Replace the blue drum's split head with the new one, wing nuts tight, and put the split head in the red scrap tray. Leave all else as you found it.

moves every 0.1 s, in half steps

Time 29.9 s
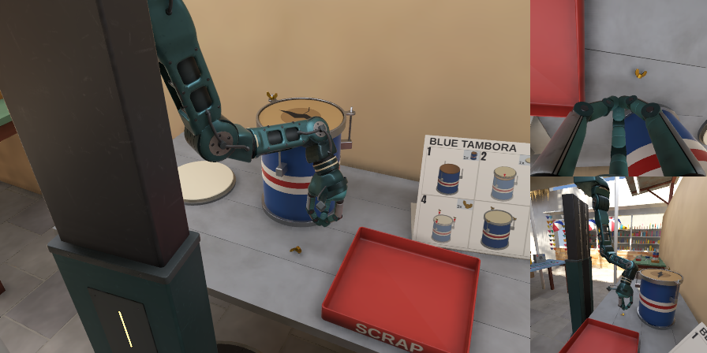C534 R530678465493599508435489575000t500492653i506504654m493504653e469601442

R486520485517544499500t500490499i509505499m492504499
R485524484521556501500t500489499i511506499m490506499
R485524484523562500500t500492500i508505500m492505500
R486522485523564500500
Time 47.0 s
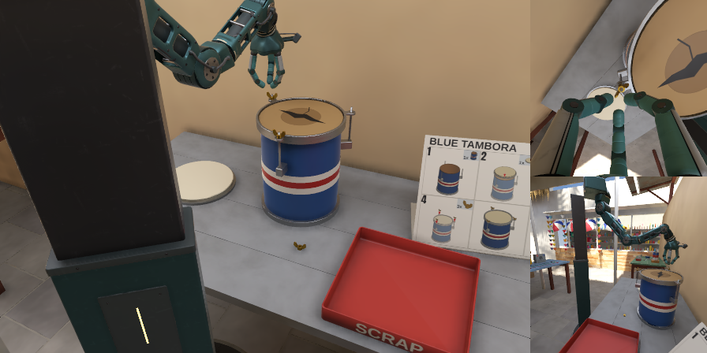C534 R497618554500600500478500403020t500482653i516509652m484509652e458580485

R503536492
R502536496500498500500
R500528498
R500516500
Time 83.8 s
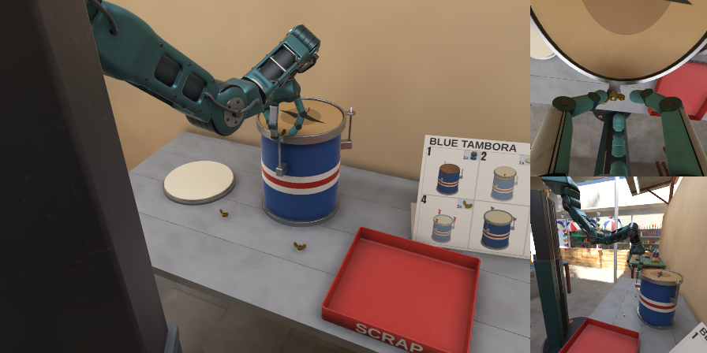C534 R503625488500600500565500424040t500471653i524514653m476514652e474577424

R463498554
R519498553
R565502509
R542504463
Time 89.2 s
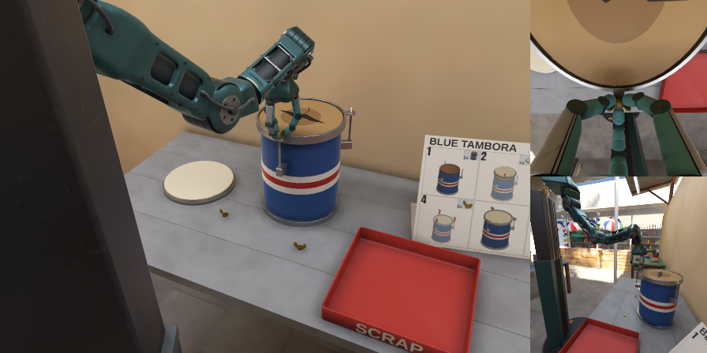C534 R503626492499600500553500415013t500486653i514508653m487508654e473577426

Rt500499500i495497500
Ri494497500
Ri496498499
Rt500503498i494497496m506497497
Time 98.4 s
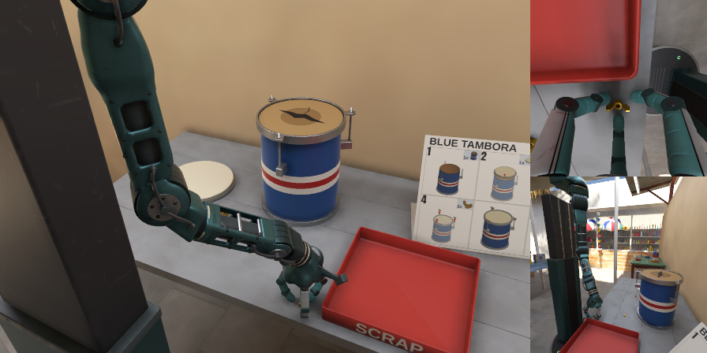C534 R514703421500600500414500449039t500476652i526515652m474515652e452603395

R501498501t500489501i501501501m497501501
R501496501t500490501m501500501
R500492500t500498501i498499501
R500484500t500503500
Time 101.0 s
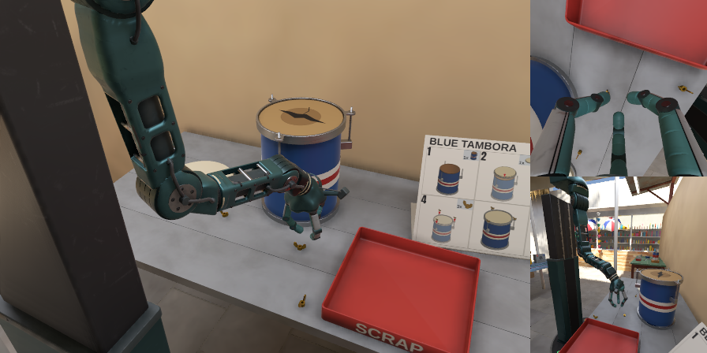C534 R521678458512599509437515424030t500476652i520512653m480512652e455602399

B499500504
R500500500500498500500 B497500514
B495500530
R497498500 B493500545
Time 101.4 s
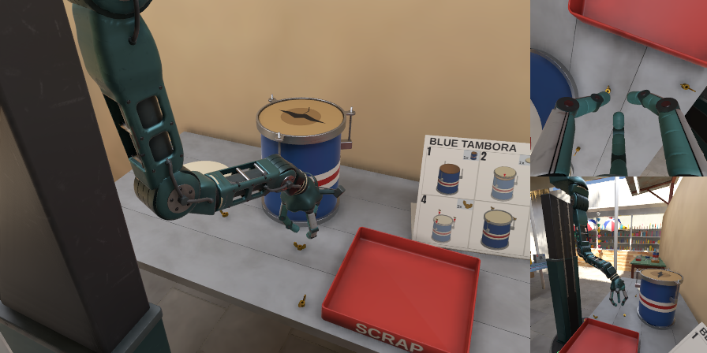C534 R517678460511599510441515421031t500476652i520512653m480512652e454602398

B490499558
R497500500 B488499566
B487499571
B487499572
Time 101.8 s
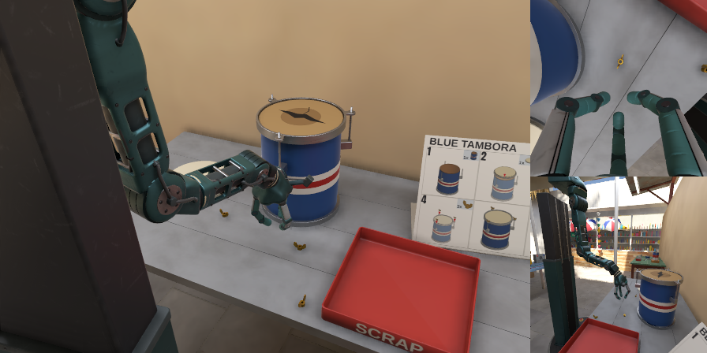C534 R498678469509599512457515411031t500476652i520512653m480512652e448602396

B488499569
R501500502 B489499563
B491499553
B493500540
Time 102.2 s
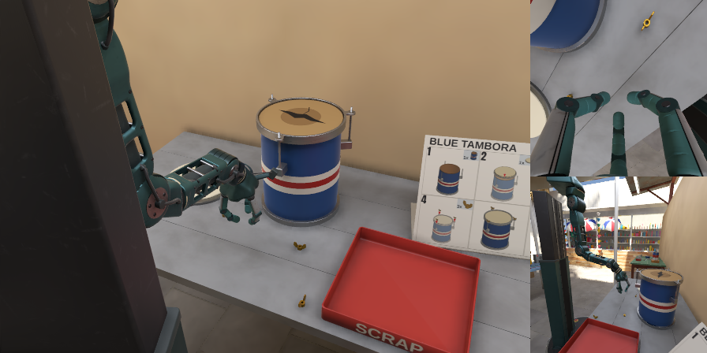C534 R479678473507599513473515405031t500476652i520512653m480512652e442602392

B495500526
R502500499
R504500499
hold
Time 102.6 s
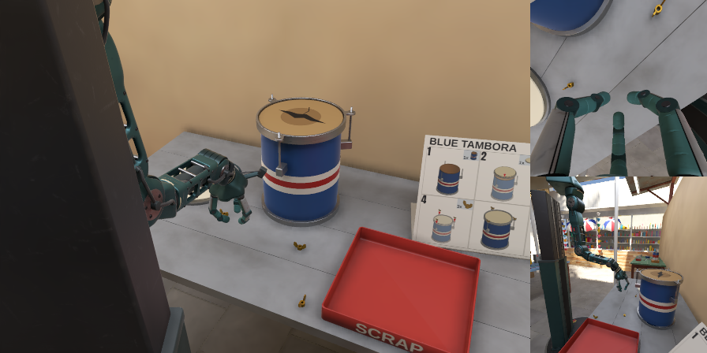C534 R472678474506599514479515403031t500476652i520512653m480512652e441602391

hold
hold
hold
R499480517497492492500
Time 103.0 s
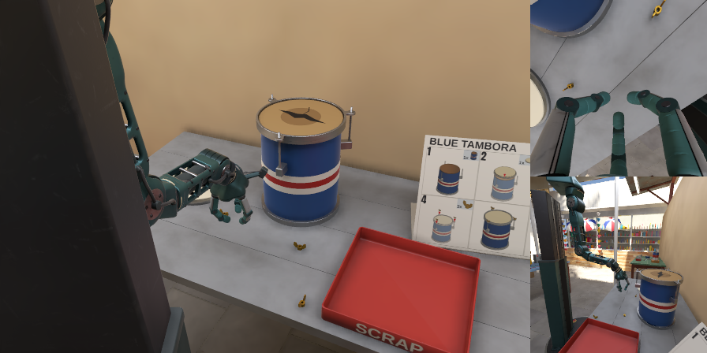C534 R473678474506599514479515403031t500476652i520512653m480512652e441602391

R500460538492484484500
R502436561485474469500
R502420573481466456500
R502412580478464448500
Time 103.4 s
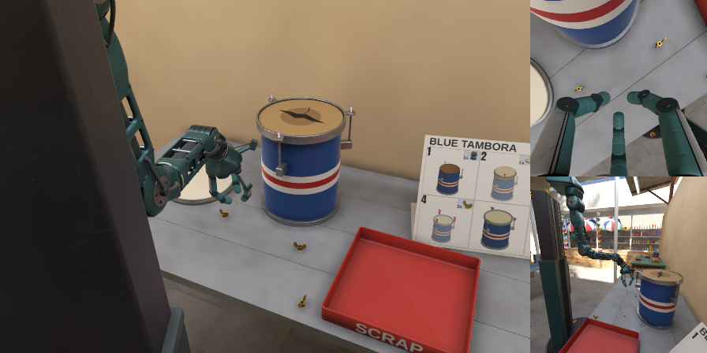C534 R474666485526596507499508400031t500476652i520512653m480512652e442601400

R501412578478464446500
R498410577478464446500
R497410577478466446500
R498412581476468449500
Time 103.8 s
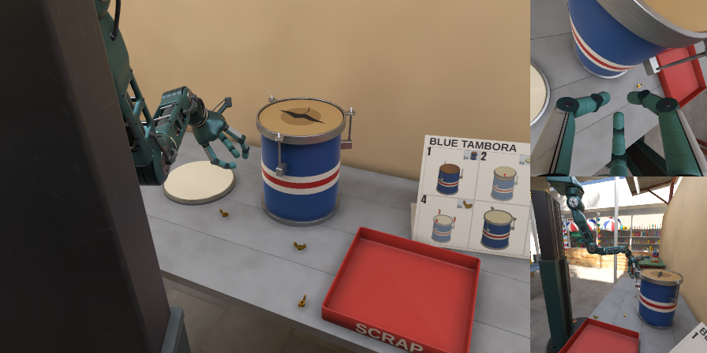C534 R474648499557582504522489403031t500476652i521512653m480512652e440597416

R500418580478470453500
R507428576479476463500
R514442567482484472500
R522460552487490481500
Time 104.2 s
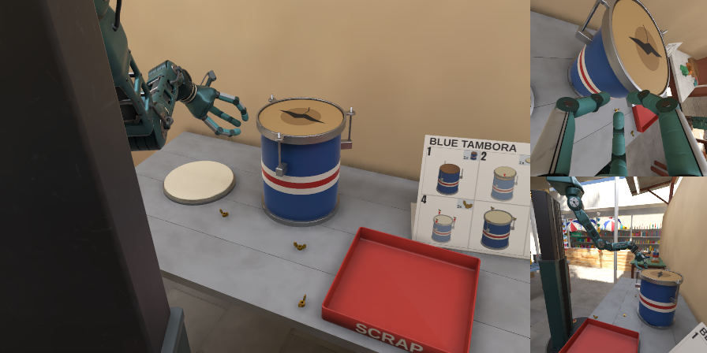C534 R476630518580559505533463413031t500476652i521512653m480512652e437588433

R522478535492496490500
R516490516
R506496504
hold
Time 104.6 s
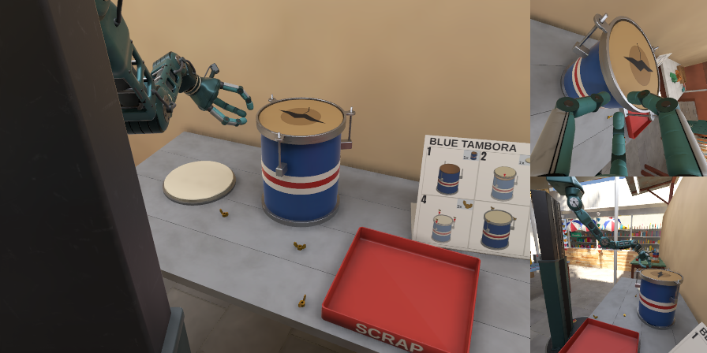C534 R480626522583556505533459415031t500476652i521512653m480512652e438584439

hold
hold
hold
R501502502
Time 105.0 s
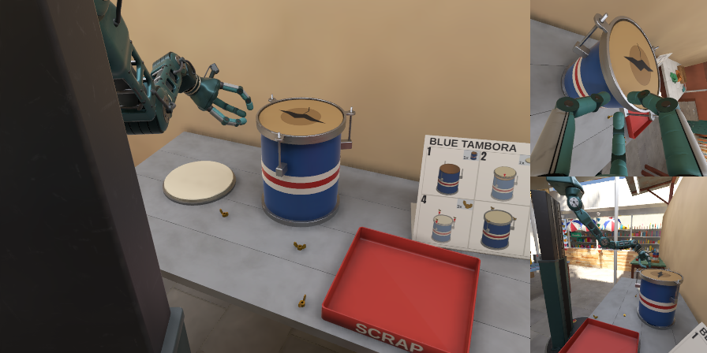C534 R479627522583556505533459415031t500476652i521512653m480512652e438584438

hold
hold
hold
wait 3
R510512499
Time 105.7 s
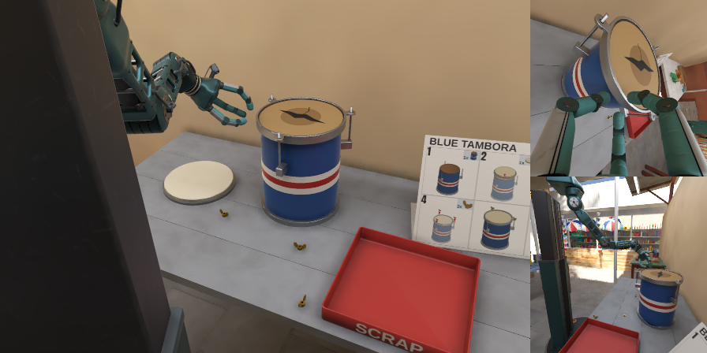C534 R480627522583556505533459415031t500476652i521512653m480512652e438584439

R522524497
R531526498
R534520499498498501500
R525512500
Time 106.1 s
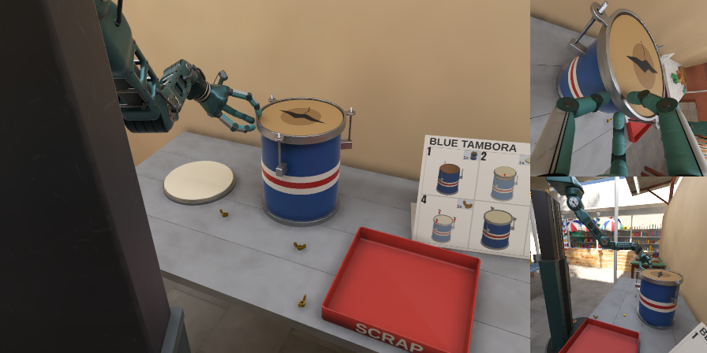C534 R485632522583556505533458415031t500476652i521512653m480512652e441584439

R515504499500500500500
R504500501
hold
hold
Rt500503500i497498500m502499500
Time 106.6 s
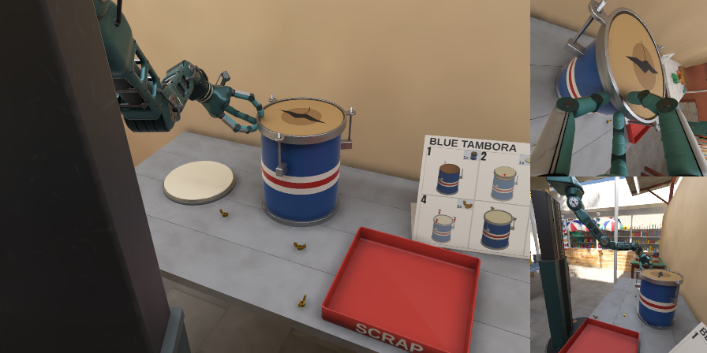C534 R487632522583556505533458415031t500476652i521512653m479512652e441584439

Rt500505500i495497500m504498500
hold
Rt500505500i495497500m505497500
Rt500505500i495497500m505497500
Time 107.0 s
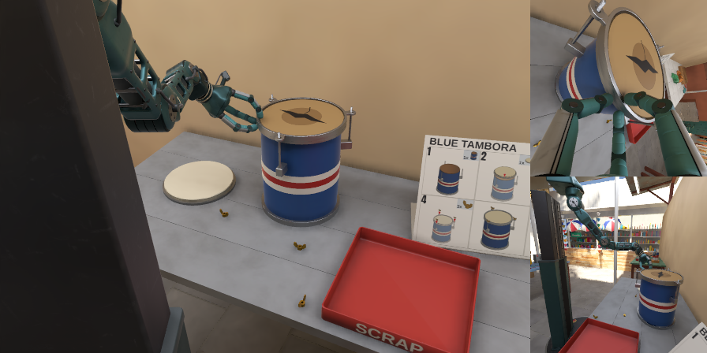C534 R487632522583556505533458415022t500482653i516509653m482511653e441584439

Rt500505500i499500499m505497499
Rt500506500i500500499m506496499
Rt500506500m507496499
Rt500507499
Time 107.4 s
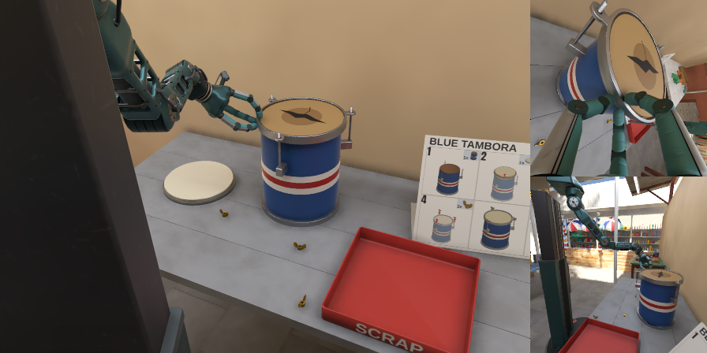C534 R486632522583556505533458415017t500486654i517510653m485509654e441584439

Rt500508499m506496499
Rt500508499m507496499
Rt500507499
Rm507496499
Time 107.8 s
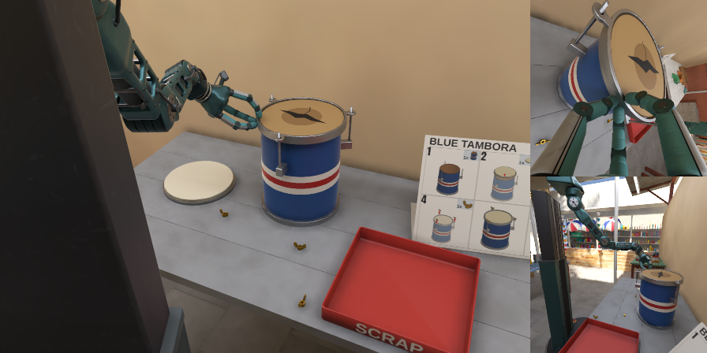C534 R486632522582556505534458416012t500491654i518510653m489507654e441584439

Rt500505498m507496498
Rt500509496i491495496m511494494
Rt500522487i474485484m526485480
Rt500532475i461478468m538478463
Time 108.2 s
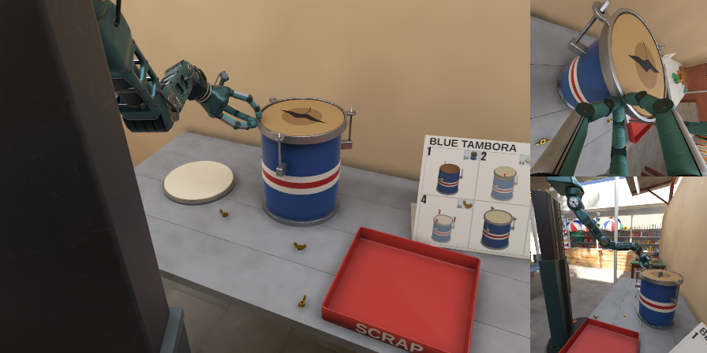C534 R486632522582557505534458416006t500494653i517510653m492504653e441584439

Rt500535471i458476461m540477457
Ri458476462m539478458
hold
Rt500532475i460477466m537479462
Rt500529478i463479471m533481467
Rt500525482i467481477m530483473
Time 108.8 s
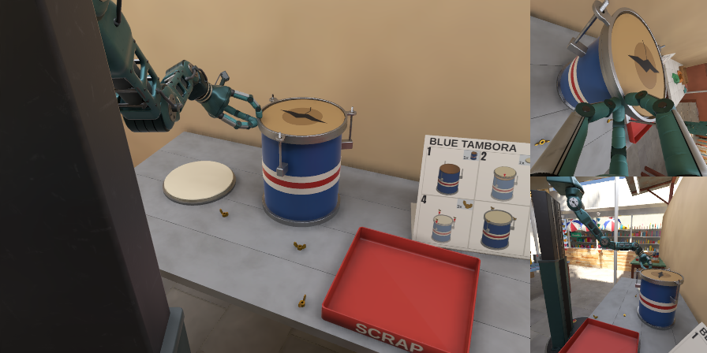C534 R486632522582557505534458416005t500495652i517510652m493504652e441584439

R502500499500500500500t500522485i471483481m526485478
hold
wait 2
R500500500500500500500
hold
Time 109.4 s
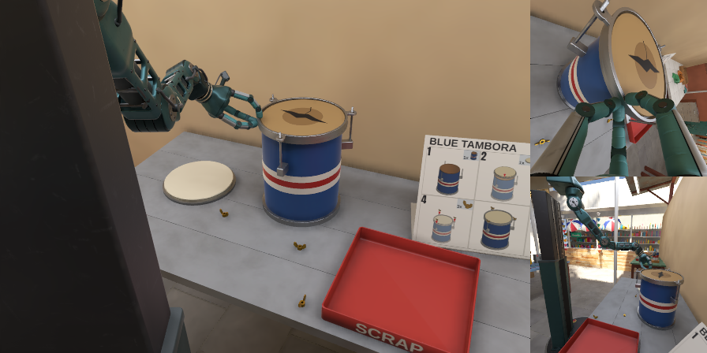C534 R486632522582557505534458416005t500495652i517510652m493504652e441584439

hold
Rt500521485m525485478
Rt500522484i470482479m526485477
Rt500517487i473484483m522488481
Rt500501495i485491492m506496492
Rt500484500i499499499m489506500
Rt500479501i503502500m484509502
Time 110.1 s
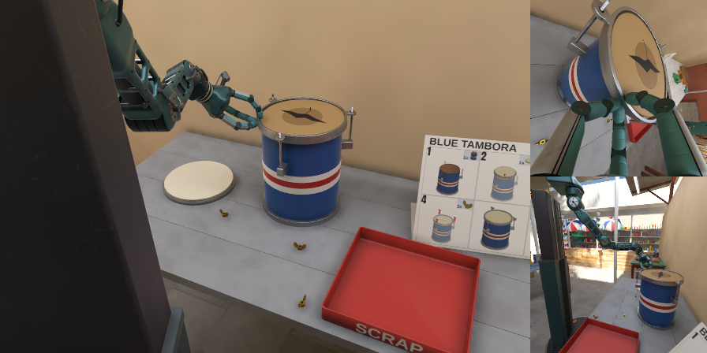C534 R486633522582557505534458416010t500492650i518510652m491505650e441584439

Rt500481502m484510502
Rt500492501i504502500m490506501
Ri502501500m497501500
Rt500501500m501499500
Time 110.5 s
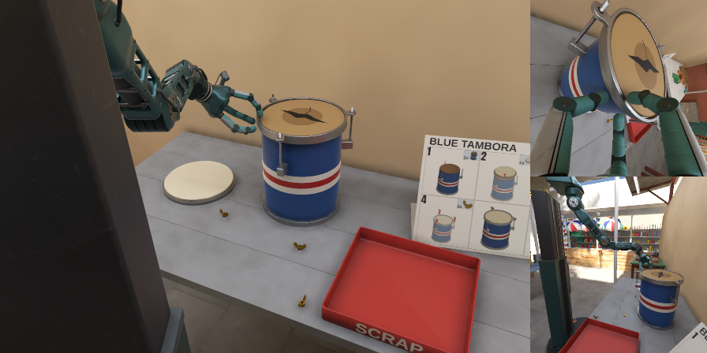C534 R486632522582557505534458416035t500474652i521512652m476514652e441584439

Rt500501500
Rt500501500
Rm501499500
Rt500501500
Rm501499500
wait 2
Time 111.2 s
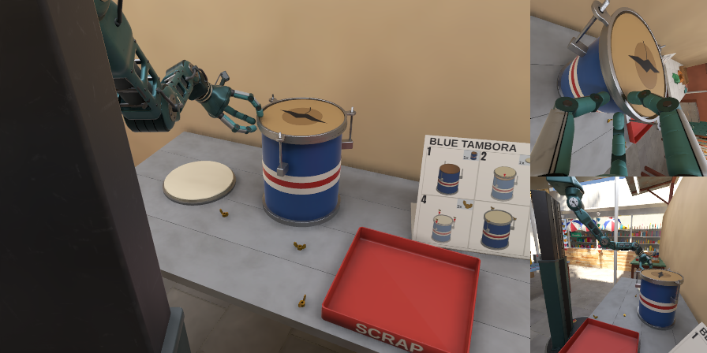C534 R486632522582557505534458416032t500476652i521512652m479512652e441584439

hold
hold
R500498500501500497500
hold
hold
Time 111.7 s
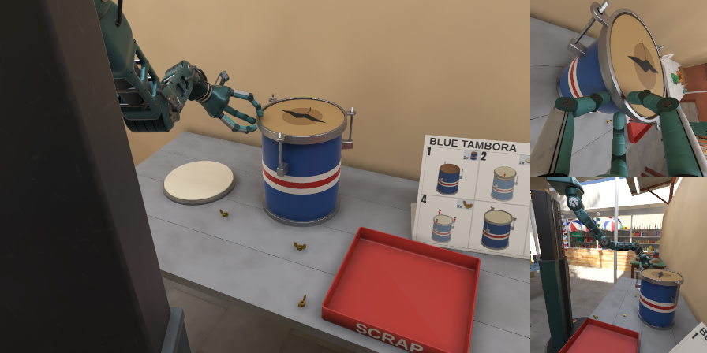C534 R486632522583556505533458415032t500476652i521512652m479512652e441584439

hold
R502500499
hold
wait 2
R504500499
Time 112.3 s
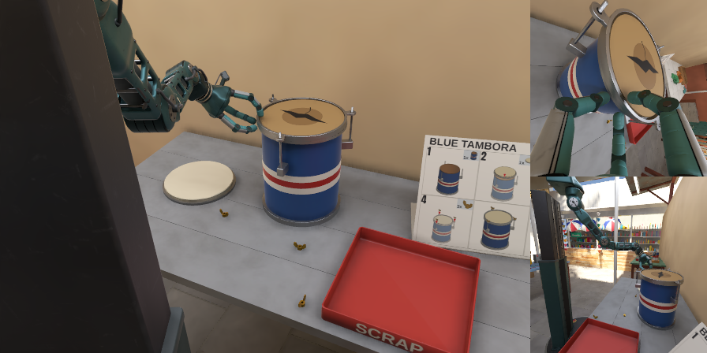C534 R486632522583556505533458415032t500476652i521512652m479512652e441584439

R506500498
R506500498
R506500500
hold
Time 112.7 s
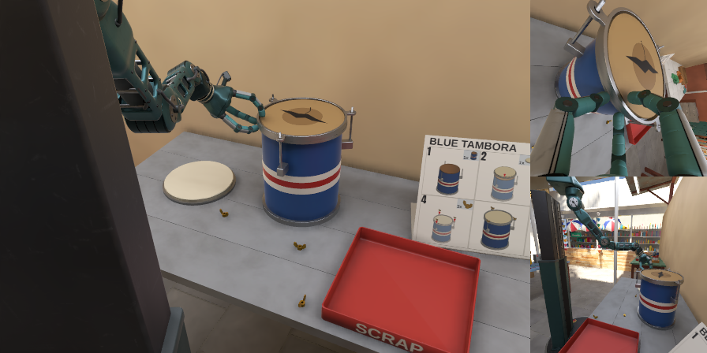C534 R488632522583556505533458415032t500476652i521512652m479512652e442584439

Rt500502500i498499500m502499500
R500502500t500504500i496498500m504498500
R498504501
Rt500504500i496498500m504497500
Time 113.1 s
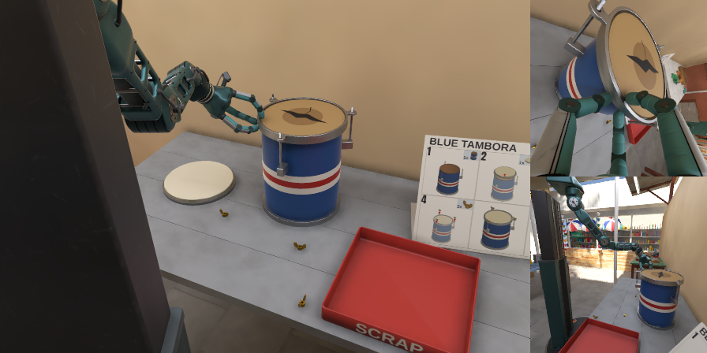C534 R487633522583556505533458415026t500479652i518511652m481511653e442584439

Rt500504500i496498500m504497500
Rt500504500i496498500m505497500
Rt500504501i501500500
Rt500504500m506496499
Rt500499500m507496499
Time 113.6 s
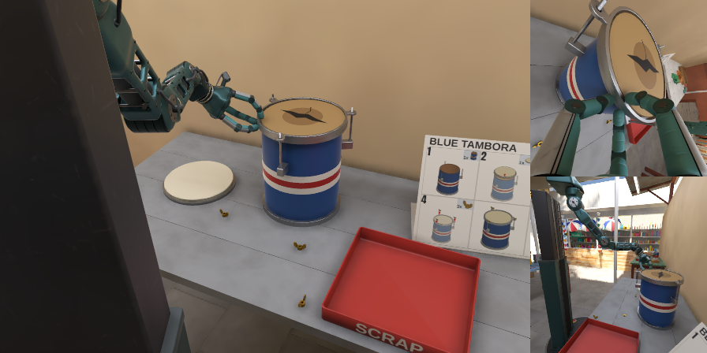C534 R487633522583556505533458415020t500484653i518510653m484509654e441584439

Rm507496499
Rm507496499
Rm508496498
Rm508495498
Rm509495498
hold
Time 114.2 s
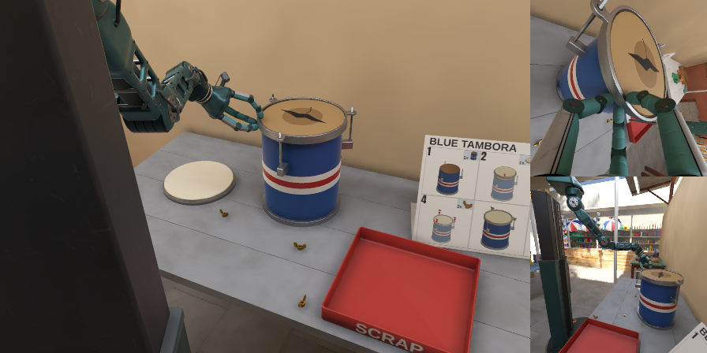C534 R486633522583556505533458415020t500483652i519511653m487507655e441584439

R509500501t500506498i491495496m512493493
Rt500519490i474485484m529483478
Rt500529481i462478469m540477461
R508500504t500526480i459476463m539478459
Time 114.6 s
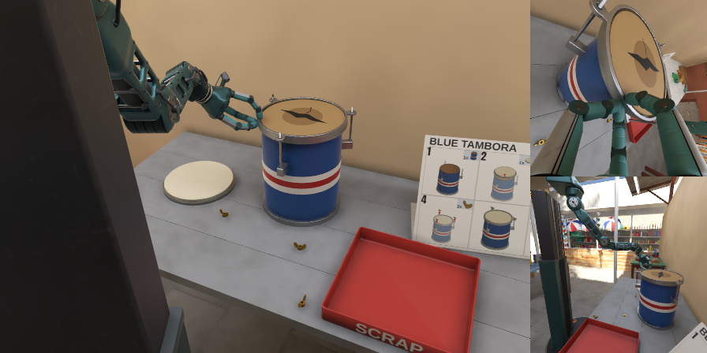C534 R486633521582556505533459415004t500497645i517510652m493504652e441584439

Rt500520485
Rt500517487
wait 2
Rt500514490i463478469m536479465
R509498503t500500499i477486485m519489484
Rt500484506i496498498m496502498
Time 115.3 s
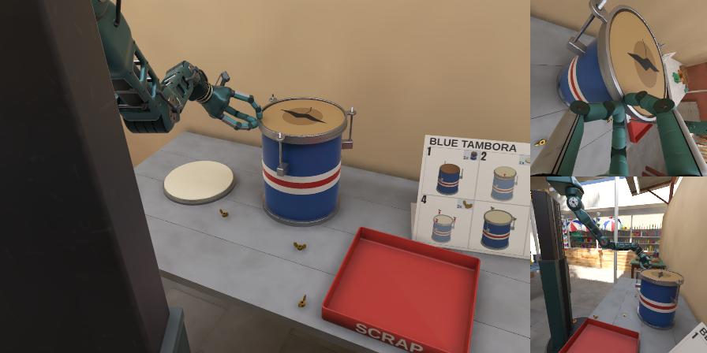C534 R486632522582557505533459415004t500498645i517510652m493504652e441584439

Rt500478508i504502501m487508501
Rt500480507i504502501m485509501
Rt500488504i505503501m486508502
Rt500497501i502501500m490506501
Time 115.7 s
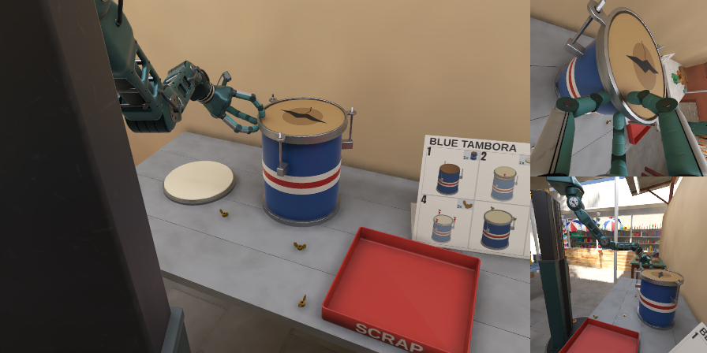C534 R488632522583556505533458415033t500475653i521512653m478513652e442584439

Rm498501501
Rm502499500
R498500501m504498500
hold
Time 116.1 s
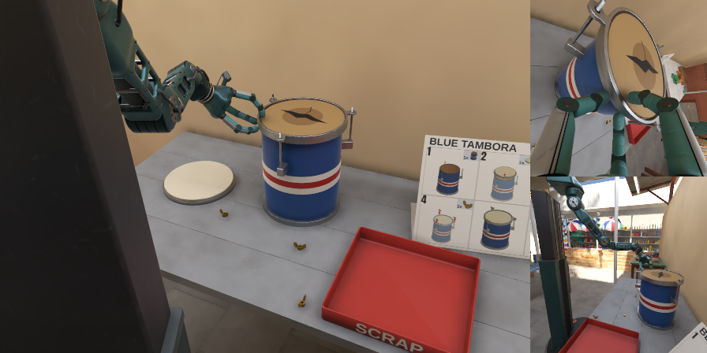C534 R487632522583556505533458415033t500475653i521512652m478513653e442584439

hold
hold
R501500497
R503500497500498500500
hold
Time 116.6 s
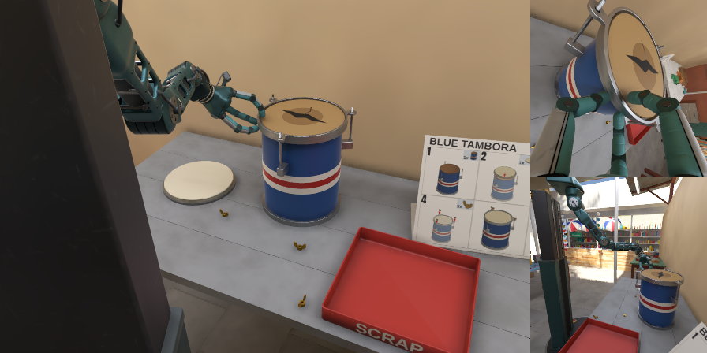C534 R488632522583556506534458416032t500475653i521512652m479512652e442584438

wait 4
R504500501
hold
hold
R504502499t500505499i496498500m504498500
R502504499t500509497i490494496m510494496
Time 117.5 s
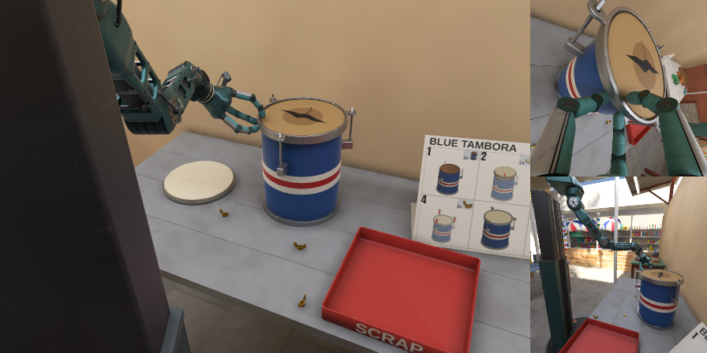C534 R488632521583556506534458416028t500478652i519511652m480511652e442584438

Rt500520491i477487487m524486487
Rt500527484i468481476m534480475
Rt500517490i475486483m522487485
Rt500504499i482490490m511494494
